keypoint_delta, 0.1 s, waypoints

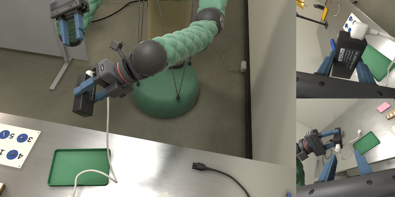R -214 504 666, 14 52 -84, -88 46 14, 42. L -164 572 505, -82 57 -8, 55 81 21, 48. Camera 855, 1 76 65, 100 -1 0

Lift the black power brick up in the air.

R503517477499499500499499500 L478503507489486496504502493
